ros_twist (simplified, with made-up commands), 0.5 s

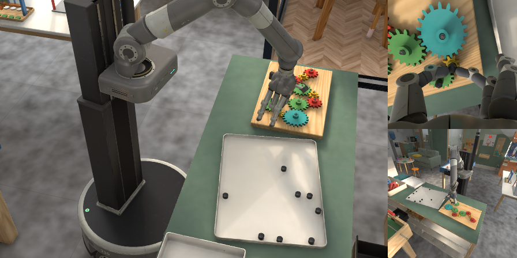R 558 278 57, -1 -4 -100, -21 -98 4, 14, tips 0 -20 158, 30 103 172, 0 17 160, -30 103 172. Base. Camera 950 -1252 1350, -34 66 -67, 89 46 0

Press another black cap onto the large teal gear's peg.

twist: {linear: {x: 0.000, y: 0.000, z: 0.017}, angular: {x: 0.00, y: 0.00, z: 0.00}}
gripper: {position: 0.018}
thumb: {thumb_x: 0.000, thumb_y: 0.000, thumb_z: 0.000}
index: {index_x: 0.000, index_y: 0.033, index_z: -0.022}
middle: {middle_x: 0.000, middle_y: 0.002, middle_z: 0.000}
ring: {ring_x: 0.000, ring_y: 0.033, ring_z: -0.023}
cmd_vel: {linear: {x: 0.000, y: 0.000}, angular: {z: 0.000}}
